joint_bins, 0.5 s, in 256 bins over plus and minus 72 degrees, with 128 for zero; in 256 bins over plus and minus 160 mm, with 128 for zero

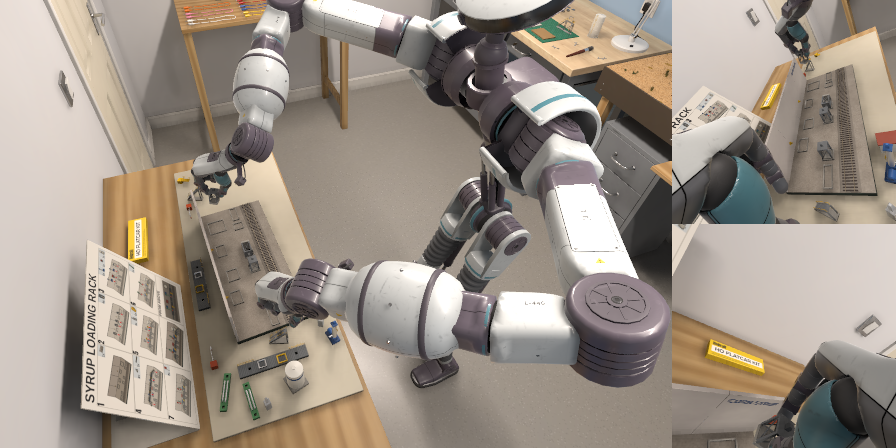R joints 118 39 -122 110 48 -83 106, 730 -222 1059, 8 -21 -97, 86 -48 17, 7, tips 21 38 153, 24 75 155, 9 55 81. L joints 123 64 -121 110 105 -39 -19, 638 259 1083, 0 0 -100, -57 82 0, 18, tips 22 -31 153, 23 -85 155, 9 -54 93. Torso joints 543. Base. Camera 691 805 1958, -21 -64 -74, -95 32 -1

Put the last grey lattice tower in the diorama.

118 146 126 143 93 159 111 0 128 128 128 128 128 128 128 128 128 128 128 128 128 128 128 128 40 128 128 128 128 128 128 128 128 128 128 128 128 128
